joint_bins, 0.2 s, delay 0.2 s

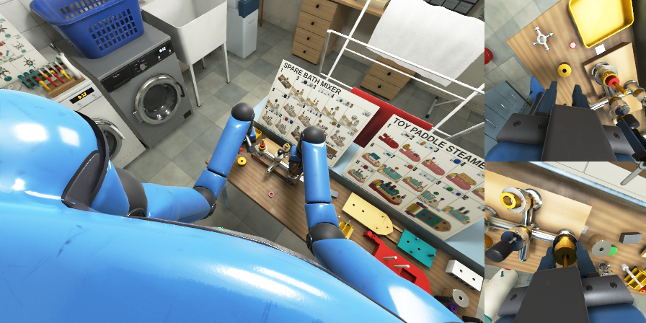R joints -21 21 80 0 -101 11, 531 -39 103, 0 0 -100, 18 -98 0, 41. L joints -2 13 96 0 -110 35, 510 201 130, 0 0 -100, 55 -83 0, 32. Torso joints 811. Base. Camera 90 26 868, 44 18 -88, 39 -92 0

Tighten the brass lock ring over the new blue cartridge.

128 127 129 129 128 211 80 128 128 128 128 128 128 88 128 128 128 128
